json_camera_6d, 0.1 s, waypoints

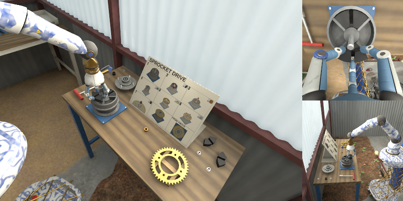R -271 -29 869, -7 69 72, 29 71 -64, 42, tips 0 -28 146, 25 15 146, -25 15 146. Base. Camera 756, 7 -69 -72
{"arm": {"position": [-0.271, -0.029, 0.869], "rotation": [0.955, -0.165, 0.246, 0.288, 0.709, -0.644], "gripper": 0.042, "thumb": [0.000, -0.028, 0.146], "index": [0.025, 0.015, 0.146], "middle": [-0.025, 0.015, 0.146]}, "base": [0.000, 0.000, 0.000]}

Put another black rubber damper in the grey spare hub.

{"arm": {"position": [-0.272, -0.030, 0.876], "rotation": [0.954, -0.171, 0.245, 0.291, 0.711, -0.640], "gripper": 0.028, "thumb": [0.000, -0.023, 0.145], "index": [0.019, 0.011, 0.144], "middle": [-0.019, 0.011, 0.144]}, "base": [0.000, 0.000, 0.000]}
